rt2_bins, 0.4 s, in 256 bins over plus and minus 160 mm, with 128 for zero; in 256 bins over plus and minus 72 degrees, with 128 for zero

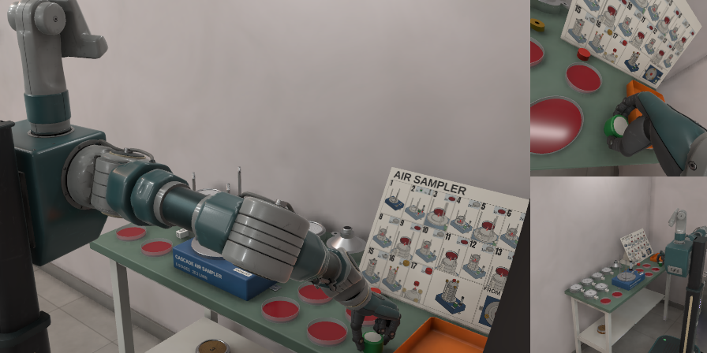R 362 -517 33, 1 -1 -100, 89 -45 1, 36, tips 15 21 124, 24 71 125, 6 73 125, -10 41 57, -22 41 51. Base. Camera -611 -909 772, 78 52 -35, 55 -83 -1

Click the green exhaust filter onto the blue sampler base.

0 130 135 144 128 128 131 198 128 127 128 128 129 128 128 128 128 128 129 127 128 128 128 128 128 128
